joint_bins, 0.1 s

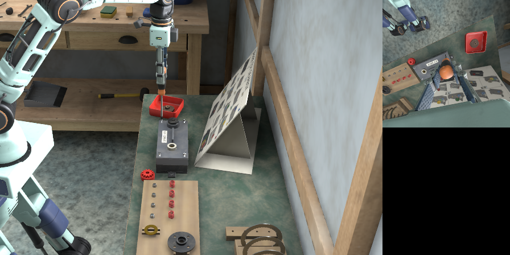R joints -25 31 34 79 -17 76 -126, 400 393 250, 0 -1 -100, -8 100 -1, 32. Torso joints 367. Base. Camera 799 -1054 1051, -16 81 -56, 98 22 3

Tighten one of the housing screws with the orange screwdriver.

128 128 128 129 128 127 128 42 128 128 128 128
